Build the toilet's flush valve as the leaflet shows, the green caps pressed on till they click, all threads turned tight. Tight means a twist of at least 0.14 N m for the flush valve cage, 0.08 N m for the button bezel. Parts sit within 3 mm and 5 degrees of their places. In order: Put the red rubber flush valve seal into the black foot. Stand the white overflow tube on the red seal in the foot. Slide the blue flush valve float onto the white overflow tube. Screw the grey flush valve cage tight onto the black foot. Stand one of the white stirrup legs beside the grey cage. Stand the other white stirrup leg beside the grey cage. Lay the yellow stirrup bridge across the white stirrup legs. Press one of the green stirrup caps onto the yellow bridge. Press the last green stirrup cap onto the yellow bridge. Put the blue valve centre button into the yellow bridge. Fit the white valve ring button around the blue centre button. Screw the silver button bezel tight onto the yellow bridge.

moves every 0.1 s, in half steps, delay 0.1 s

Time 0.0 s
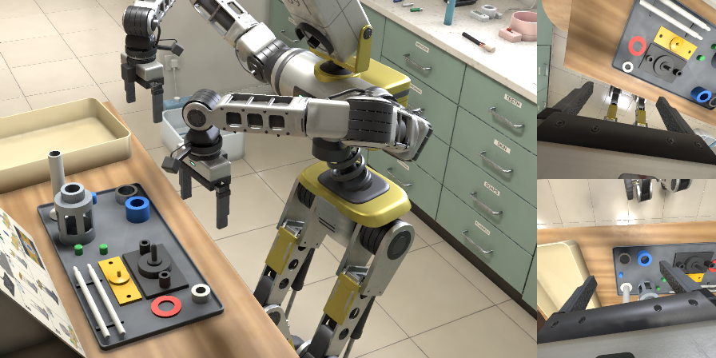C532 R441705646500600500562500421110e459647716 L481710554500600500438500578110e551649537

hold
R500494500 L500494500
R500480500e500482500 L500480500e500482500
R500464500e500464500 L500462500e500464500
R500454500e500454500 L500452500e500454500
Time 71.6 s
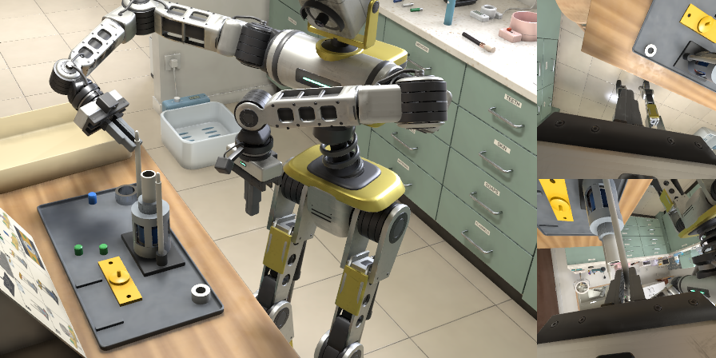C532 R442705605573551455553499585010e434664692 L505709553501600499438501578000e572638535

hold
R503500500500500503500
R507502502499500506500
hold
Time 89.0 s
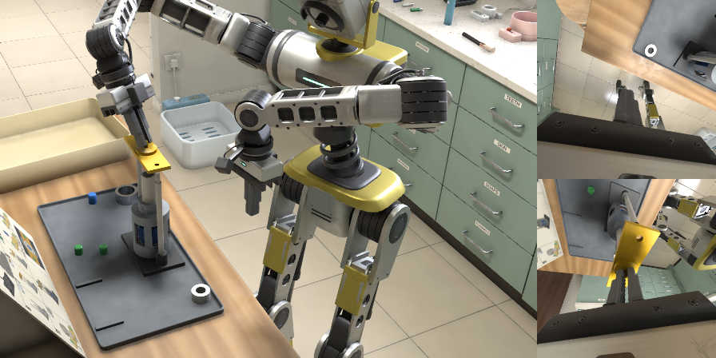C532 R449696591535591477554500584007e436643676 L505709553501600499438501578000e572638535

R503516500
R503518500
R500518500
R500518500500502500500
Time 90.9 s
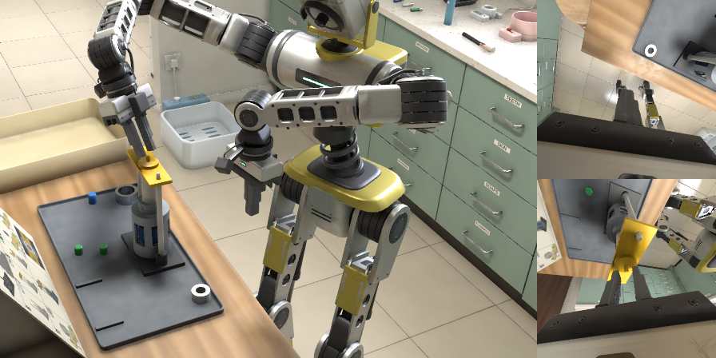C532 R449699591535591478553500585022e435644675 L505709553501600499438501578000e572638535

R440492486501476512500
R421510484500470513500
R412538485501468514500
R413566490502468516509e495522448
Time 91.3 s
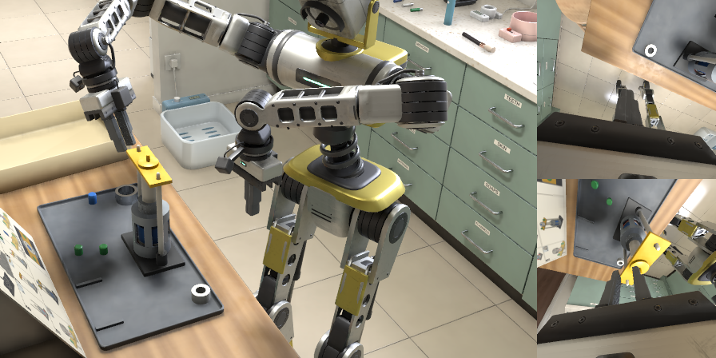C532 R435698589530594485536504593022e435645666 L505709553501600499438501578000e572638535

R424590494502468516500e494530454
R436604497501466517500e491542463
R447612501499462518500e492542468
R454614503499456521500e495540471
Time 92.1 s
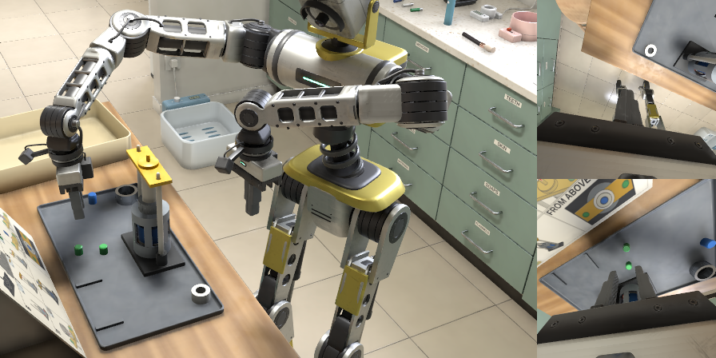C532 R411743588505600500470502595031e433665651 L505709553501600499438501578000e572637535

R493566498501484507500
R497544500500494503500
R500522500
hold
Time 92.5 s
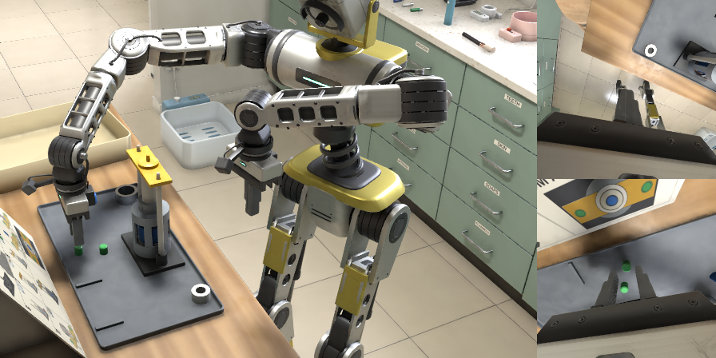C532 R410756588500600500460500591031e433670648 L505709553501600499438501578000e572637535

R500500500
hold
R500502500
R500514500
R498526501
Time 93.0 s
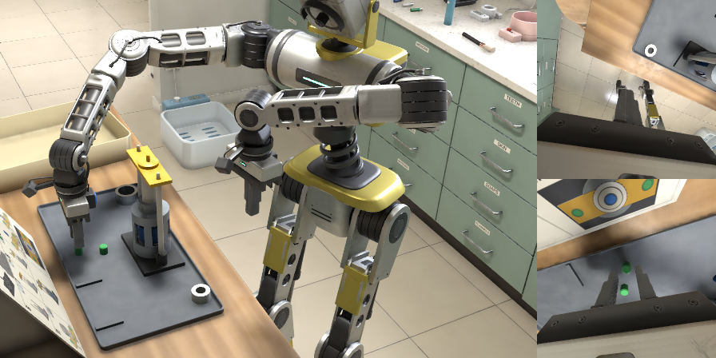C532 R410758588500600500460500592031e433671648 L505709553501600499438501578000e572637535

R498530501
R500526500
R502516499
hold
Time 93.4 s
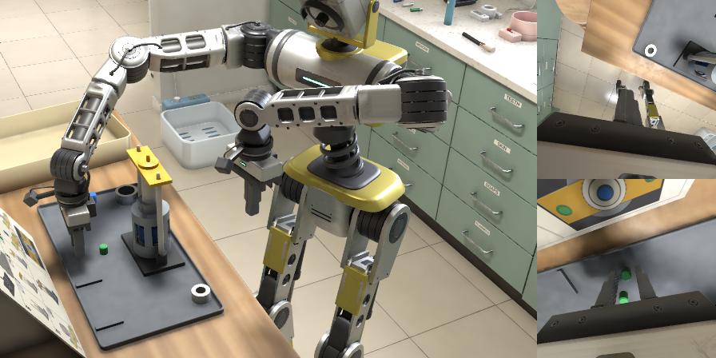C532 R409763588500600500460500592031e433674647 L505709553501600499438501578000e572637535

hold
R500500500500502500469
hold
R500500500500500500500
hold
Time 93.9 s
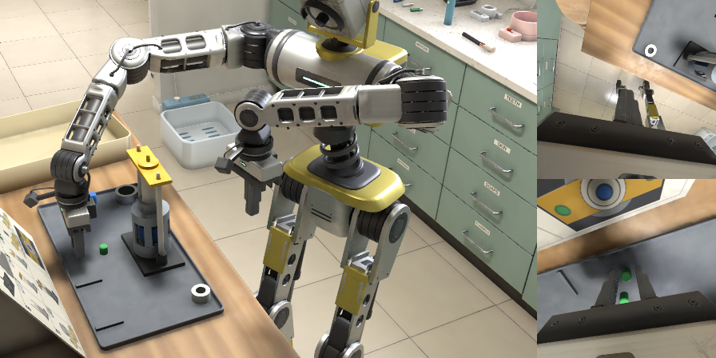C532 R409763588500600500461500592031e433674647 L505709553501600499438501578000e572637535

hold
hold
hold
hold
R500480500
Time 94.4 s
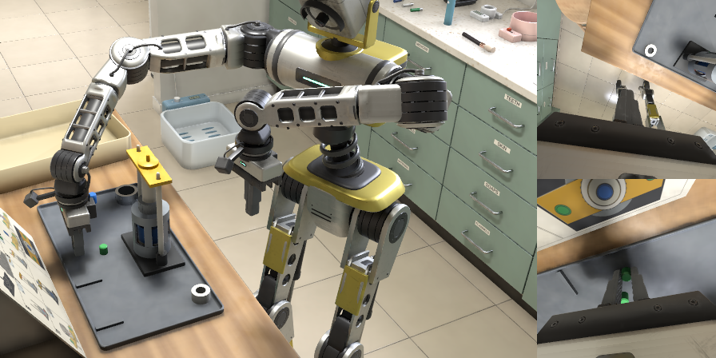C532 R409763588500600500460500592017e433674647 L505709553501600499438501578000e572637535

R503456498
R512434493
R521420488
R532408480
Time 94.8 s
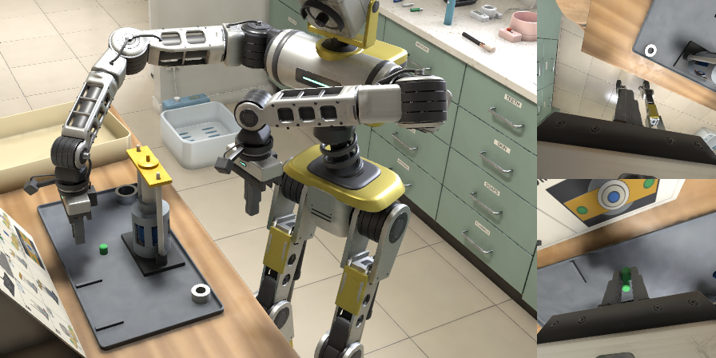C532 R412750586500600500461500592017e433666649 L505709553501600499438501578000e572637535

R543400474
R547396473
R549396474e513442494
R551396477
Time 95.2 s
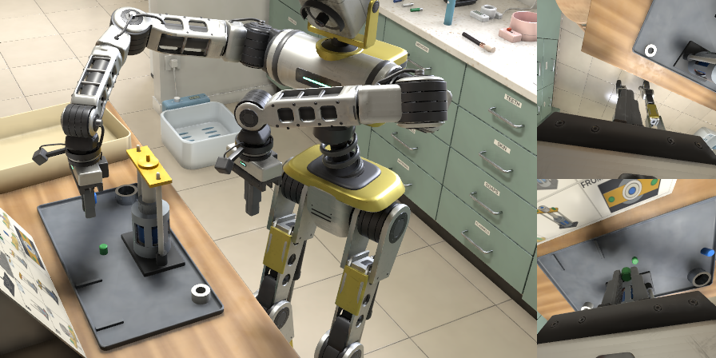C532 R422727581500600500461500592017e435654649 L505709553501600499438501578000e572637535

R553396483
R560400488
R569408494
R581426500
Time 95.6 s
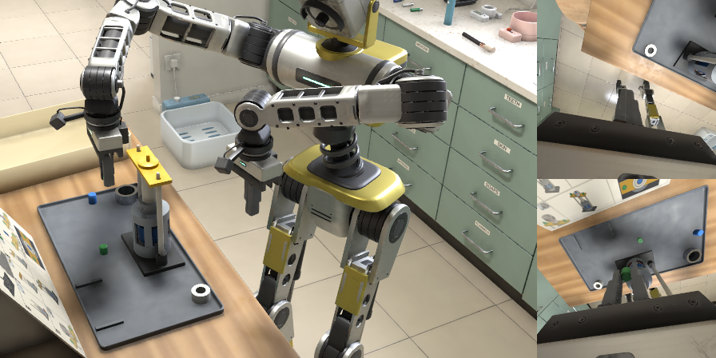C532 R435705578500600500461500592017e438643650 L505709553501600499438501578000e572637535

R591446502
R585472501e519468495
R572492501
R548508500
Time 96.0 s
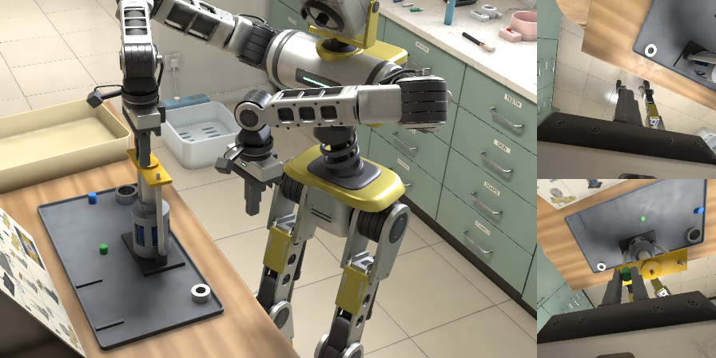C532 R453698578500600500461500592017e442637649 L505709553501600499438501578000e572638535

R527514499
R513512500
hold
hold
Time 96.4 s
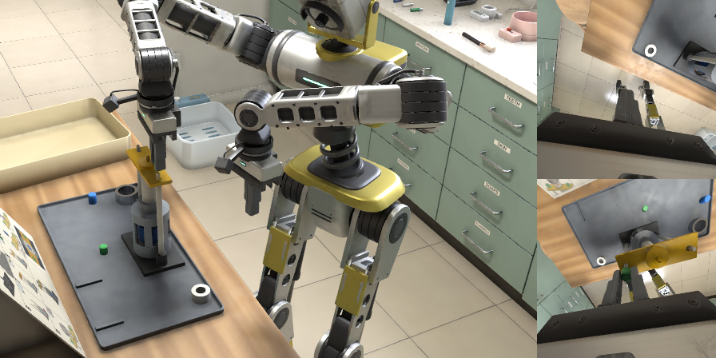C532 R457700578500600500460500592017e442637648 L505709553501600499438501578000e572638535

hold
R496506498
R495514497
R496522498
R500524500
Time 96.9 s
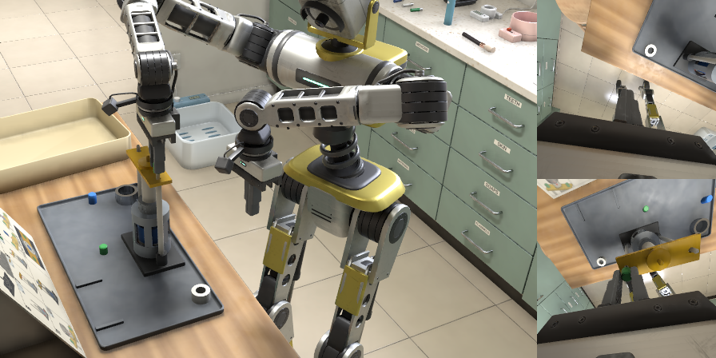C532 R456703578500600500460500592017e442638648 L505709553501600499438501578000e572638535

R501524502
R500526500
R500526500
R498534501
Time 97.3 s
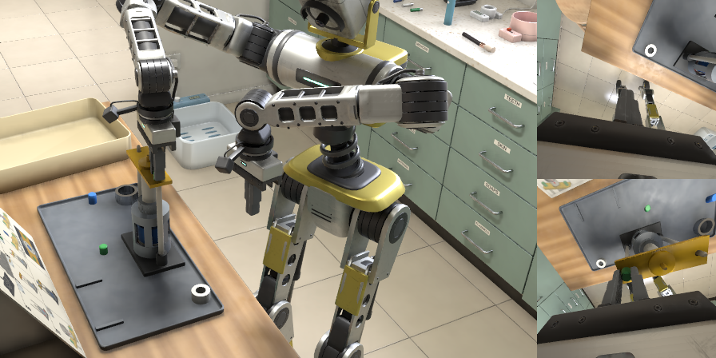C532 R457706577500600499461501592017e441639647 L505709553501600499438501578000e572638535

R497536502
hold
hold
hold
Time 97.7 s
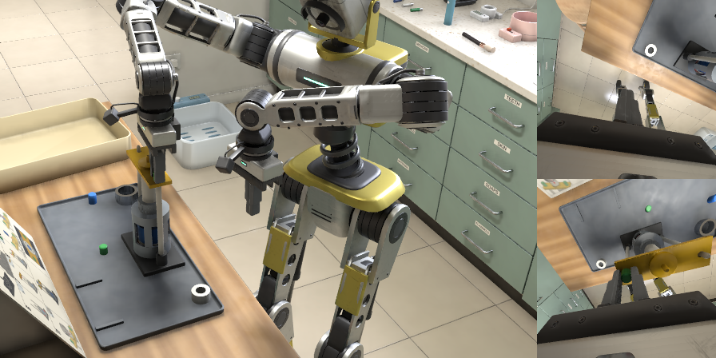C532 R457707577500600499461501592017e441640647 L505709553501600499438501578000e572638535

R498512504
R498500504
R498498501
R500498500500498500513
hold
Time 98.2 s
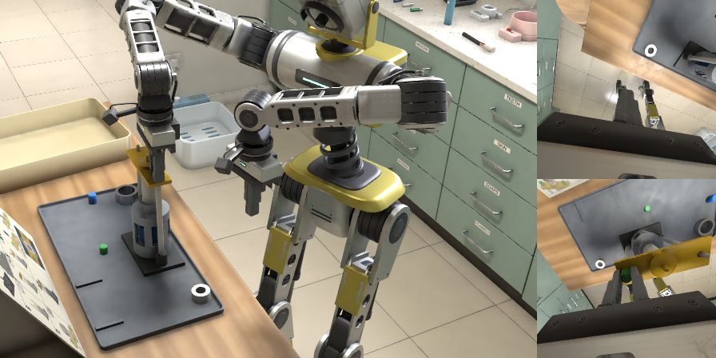C532 R456707578500600500460500592017e441640647 L505709553501600499438501578000e572638535

hold
hold
hold
hold
R500482500
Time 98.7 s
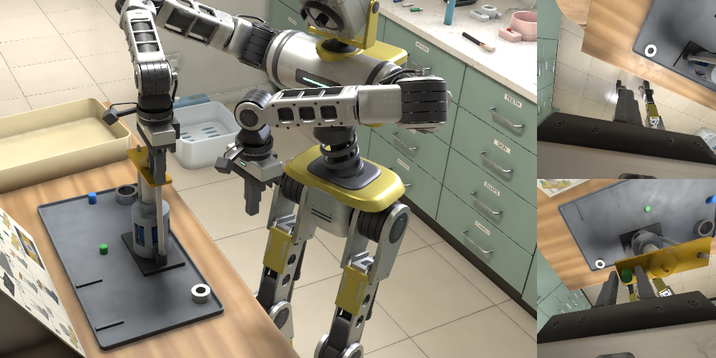C532 R456706578500600500460500592030e441640647 L505709553501600499438501578000e572638535

R499466498
R487466493
R472478487
R448492480
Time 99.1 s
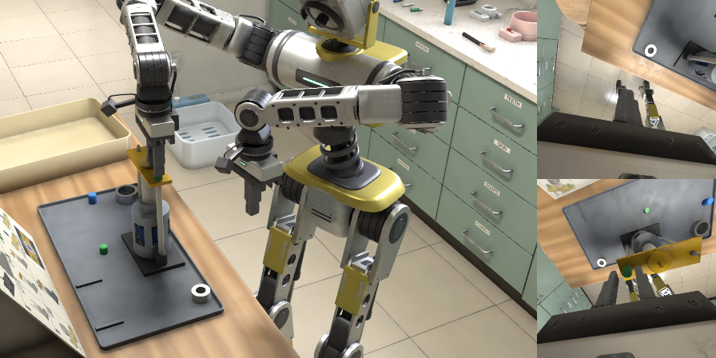C532 R454700577500600500460500592030e442638647 L505709553501600499438501578000e572638535

R428506480
R421532494500502500500
R423560510
R433584522e478536515
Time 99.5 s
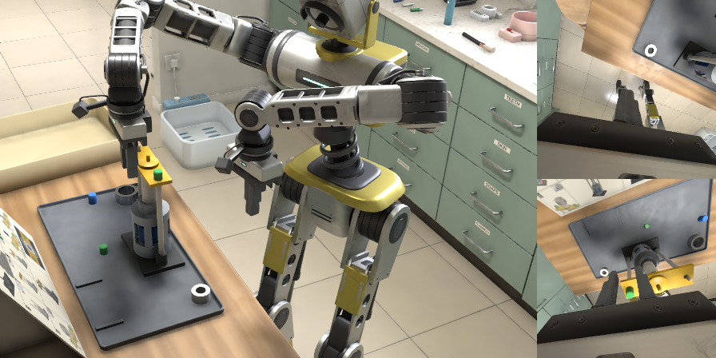C532 R439705574500600500461500592030e439644646 L505709553501600499438501578000e572638535

R448598531
R460606534
R467610536
R473610537
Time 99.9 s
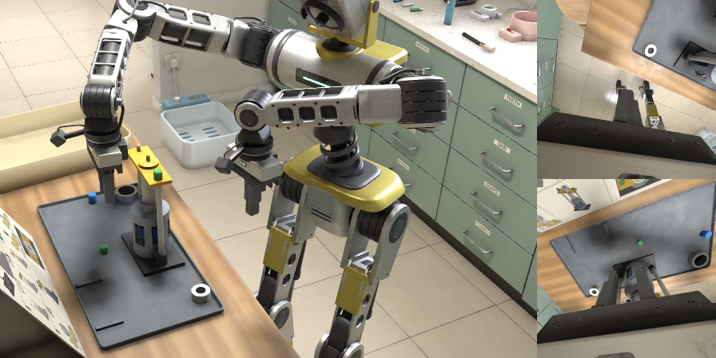C532 R428726581500600500461500592030e434654651 L505709553501600499438501578000e572637535

R478606533
R484596528
R487582523e492548503
R492562516e495538504
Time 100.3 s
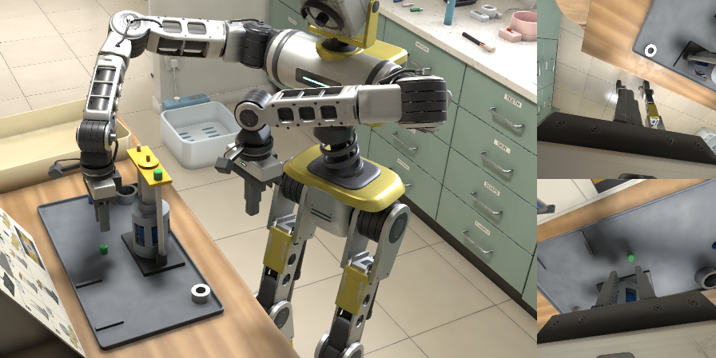C532 R424749588500600500460500592030e432665653 L505709553501600499438501578000e572638535

R496542508e498528497
R498520501
hold
hold
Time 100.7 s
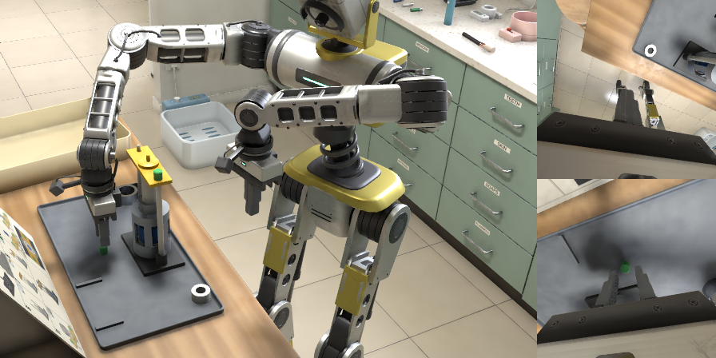C532 R423757589500600500461500592030e432668653 L505709553501600499438501578000e572638535

hold
R500514500
R499528498
R499532498503500500500
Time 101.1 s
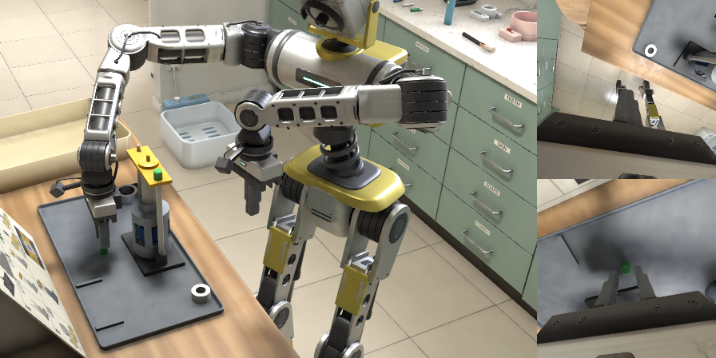C532 R423760589500600500461500592030e432670652 L505709553501600499438501578000e572638535

R499524498
R502514499
hold
hold
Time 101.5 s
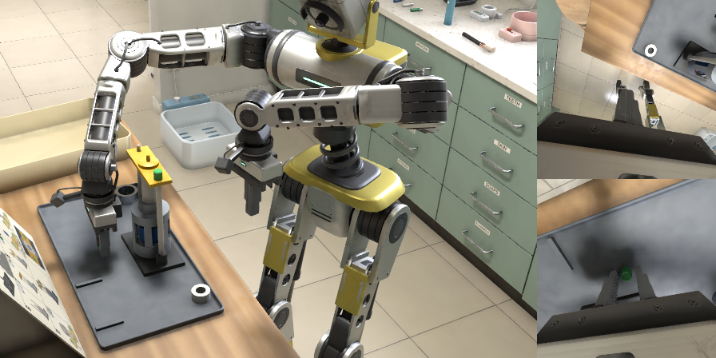C532 R423763589500600501461499592030e432672650 L505709553501600499438501578000e572638535

R500500500500500500470
hold
hold
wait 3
R500478500
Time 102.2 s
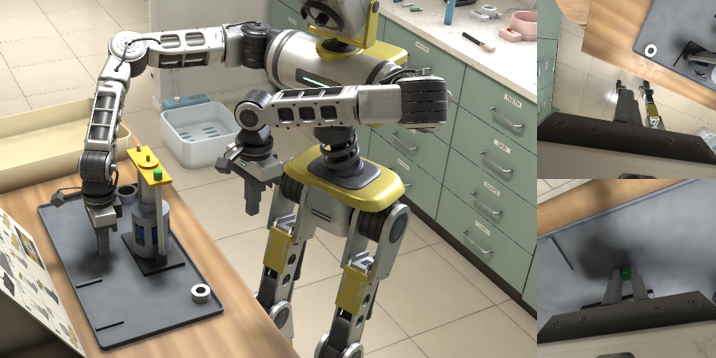C532 R423763589500600501461499592017e432672650 L505709553501600499438501578000e572638535

R500454500
R497426500
R498408501500502500500
R496390501500506500500
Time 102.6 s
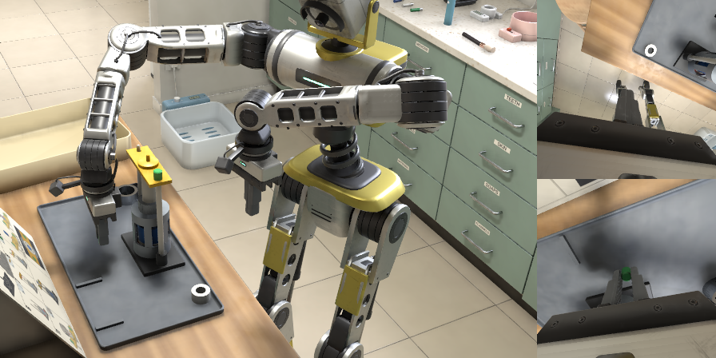C532 R423751589500600501461499592017e432664654 L505709553501600499438501578000e572638535

R494380499500508500500
R495376504502510499500e507444522
R499376508502512499500e509446521
R511378517500514500500e510448528
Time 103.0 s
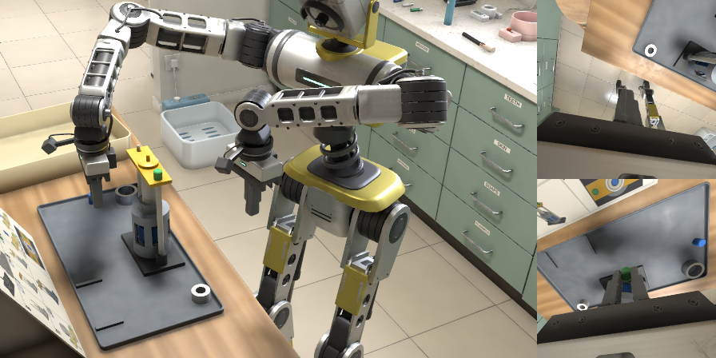C532 R422724590500600500467500594017e433653660 L505709553501600499438501578000e572638535

R527384525500516500500e511452537
R549402540502516499500e510460545
R567426549502514499500e509470554
R573458550502512499500e507482551
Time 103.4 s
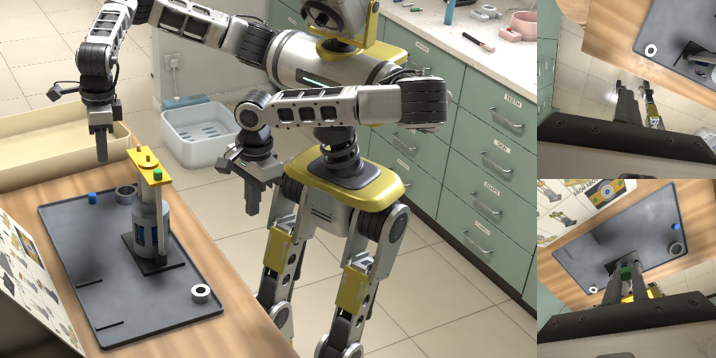C532 R430701596500600500478500598017e435644670 L505709553501600499438501578000e572638535

R567488546502510499500e505494545
R548508531502506499500
R526518517502504499500
R512514506
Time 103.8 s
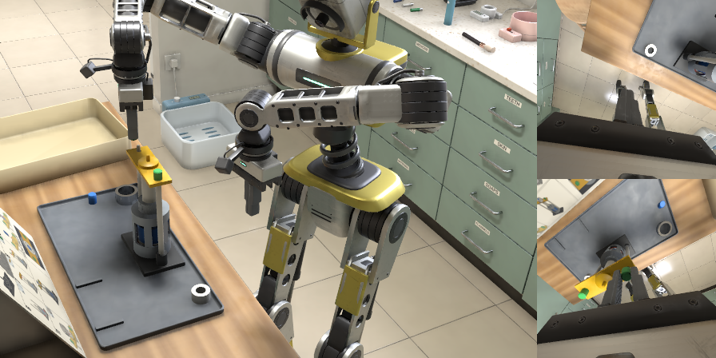C532 R442698605500600501484499599017e436644676 L505709553501600499438501578000e572638535

R504506502
hold
hold
R500508497498500501500
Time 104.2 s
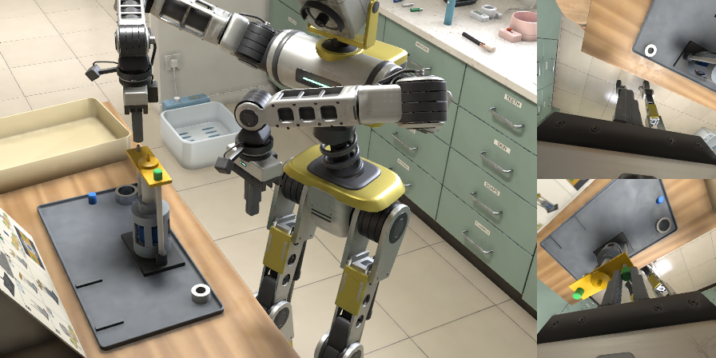C532 R443700605500600501485499599017e436644677 L505709553501600499438501578000e572638535

R499516496
R499522498
R500524500
R500526500
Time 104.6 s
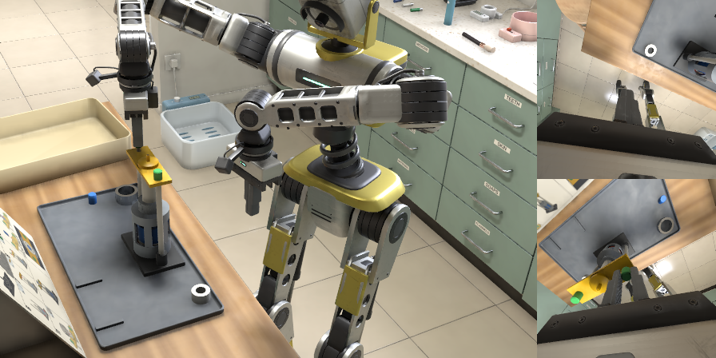C532 R443704605500600500485500599017e435645676 L505709553501600499438501578000e572638535

R500526500
R500526500
R498536501
R497536502
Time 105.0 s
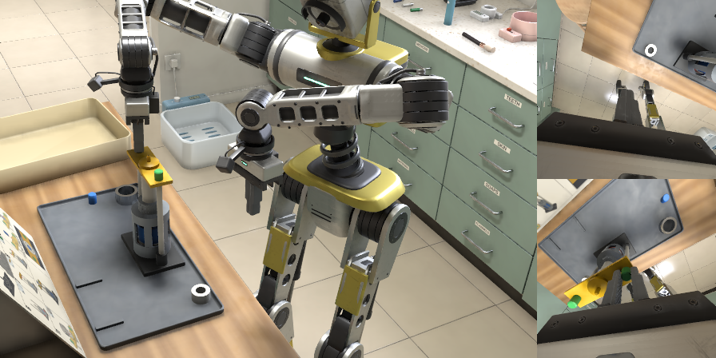C532 R443706604499600499485501599018e435646676 L505709553500600499438501578000e572638535

hold
hold
hold
R498512504
R498502504
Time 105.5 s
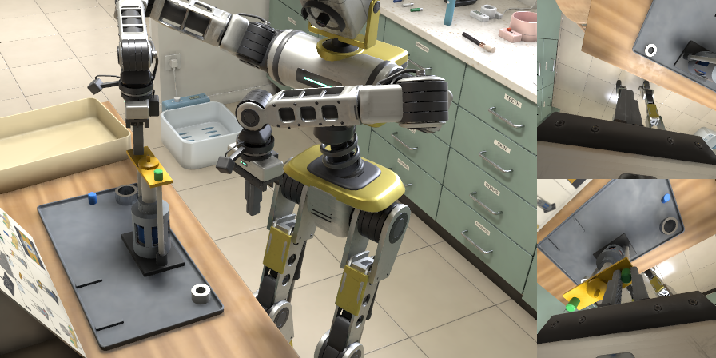C532 R443707605499600500485500599017e434647676 L505709553501600499438501578000e572638535

R500500503
R501500502502500499513
hold
hold
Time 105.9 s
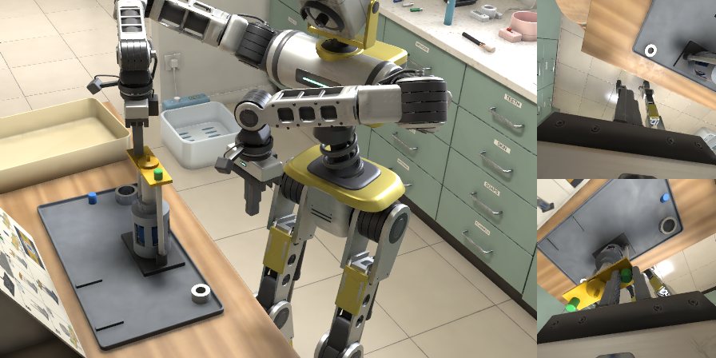C532 R443707605500600500485500599030e434647676 L505709553501600499438501578000e572638535

hold
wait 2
R499482498
R497466500500502500500
R486470498500512500500
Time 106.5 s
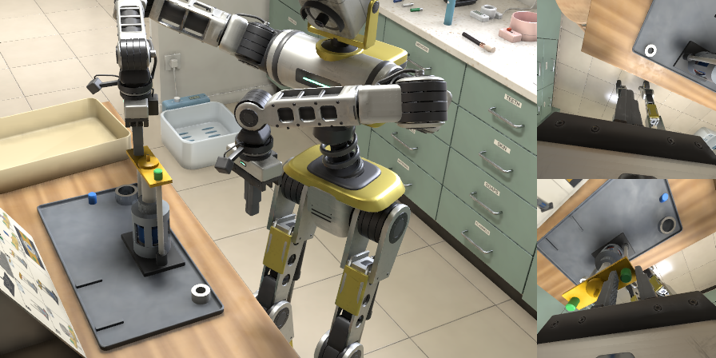C532 R443704605500600500485500599030e435646676 L505709553501600499438501578000e572638535

R469488499500526500500
R440506502500544500500e501500507
R419520510500560500500
R410540525498572501500
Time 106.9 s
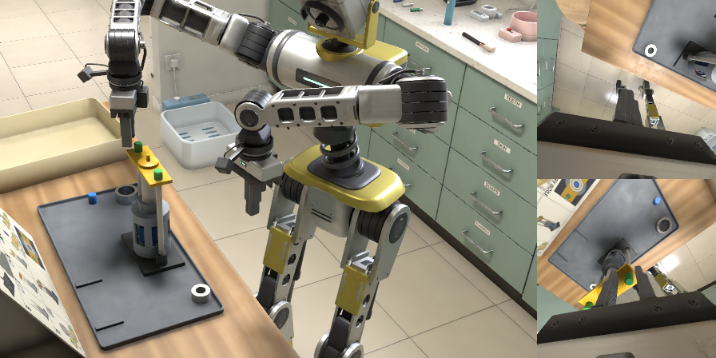C532 R433703605500600501510499599030e435646677 L505709553501600499438501578000e572638535

R413562541498578501503
R425576554500574500500e492550542
R439584561500566500500e495554545
R454592567500558500500e500558551
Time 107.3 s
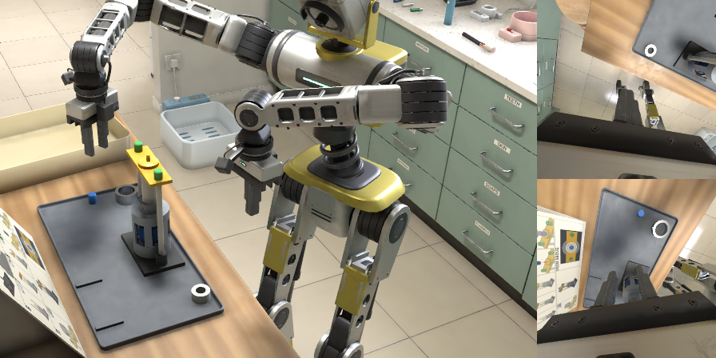C532 R416717615500600500562499579033e433656685 L505709553501600499438501578000e572638535

R467594572498550501500
R477596571498542501500
R485594568500536500500
R489588554500526500500
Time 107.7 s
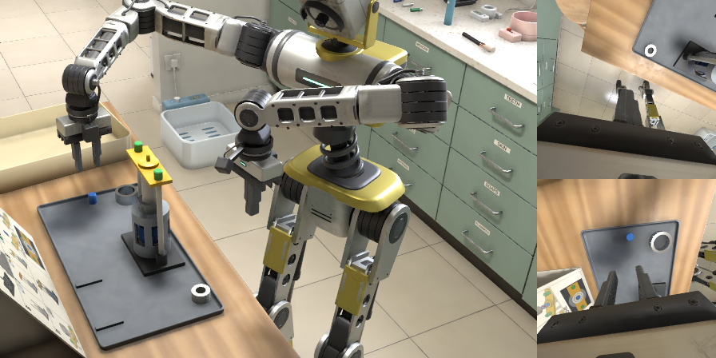C532 R409738630500600500586500551033e435666696 L505709553501600499438501578000e572638535

R493580539500518500500
R496562521500510500500
R498544507e496516495
R500522500501502502500e496512495
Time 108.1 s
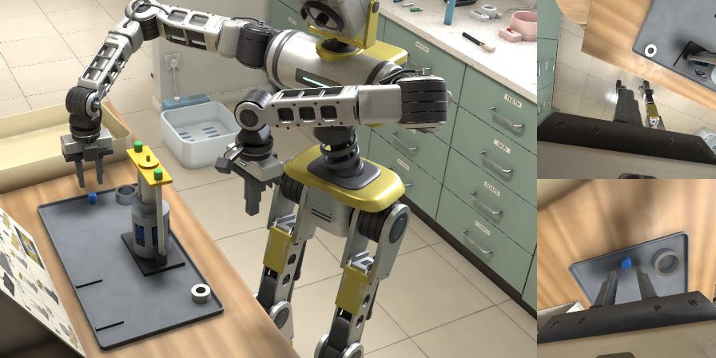C532 R408754638501600500592500540033e435670697 L505709553501600499438501578000e572638535

R500506500
hold
hold
R502518499
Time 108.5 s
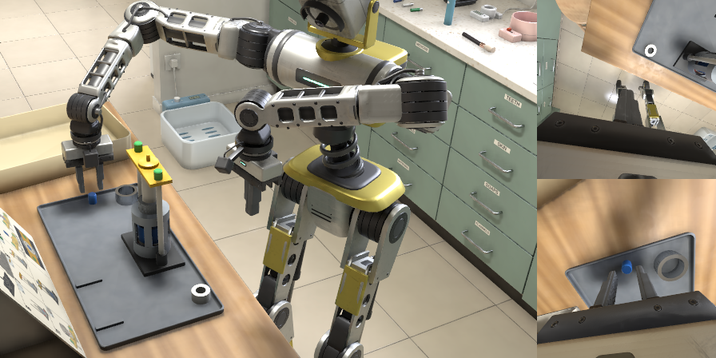C532 R408755638500600500592500539033e435671697 L505709553501600499438501578000e572638535

R500534500499498498500
R500538500
R500532500
R500518500
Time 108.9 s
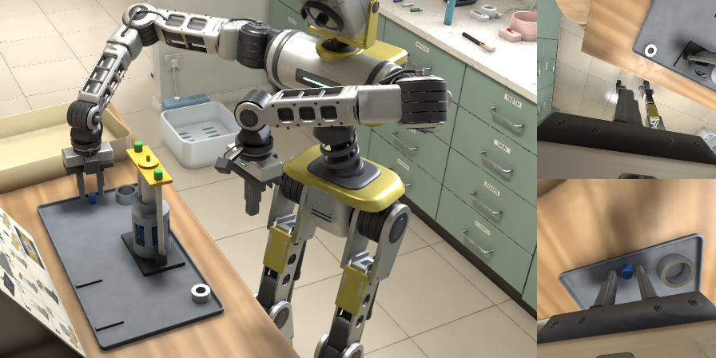C532 R408762638501600500592500540033e434672695 L505709553501600499438501578000e572638535

hold
hold
R500500500500500500481
hold
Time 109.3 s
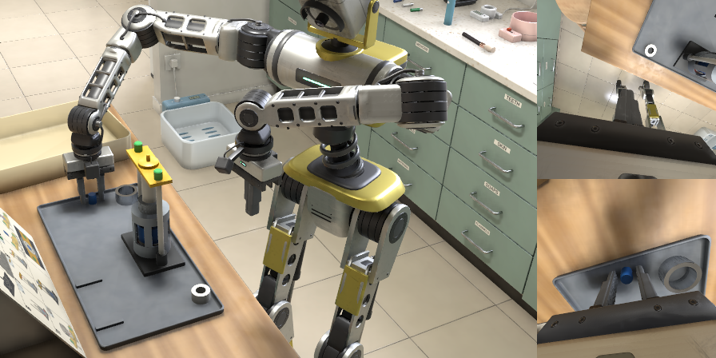C532 R408763638500600500592500540022e434673694 L505709553501600499438501578000e572638535

hold
hold
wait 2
R502480499500498500500
R503456495500496500500
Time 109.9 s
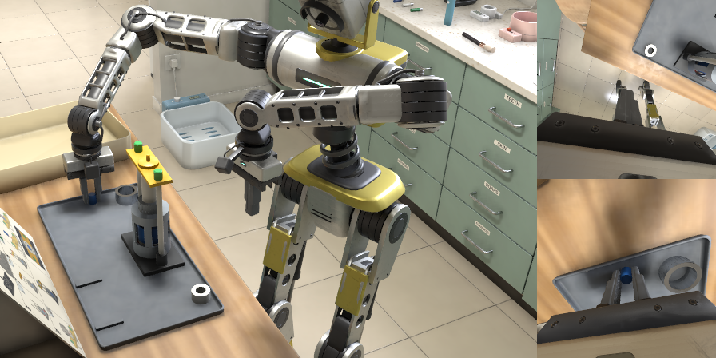C532 R408762638501600500591500541019e434672695 L505709553501600499438501578000e572638535

R507434487500490500500
R514420476500486500500
R520408464500480500500
R526400456502474499500
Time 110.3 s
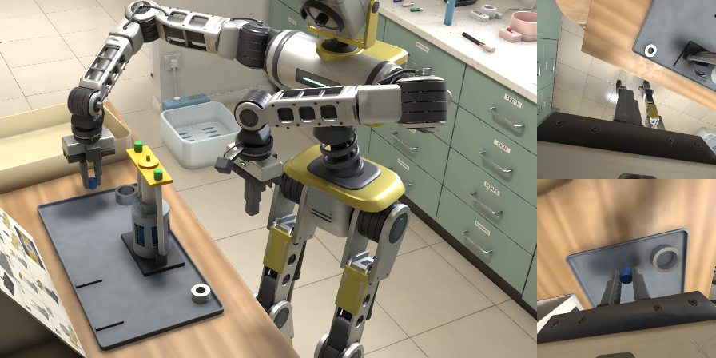C532 R410745633500600499587500550019e435669697 L505709553501600499438501578000e572638535

R531396452502470499500e494472479
R533396451500468500500e494464477
R534400450500464500500
R537402450500460500500
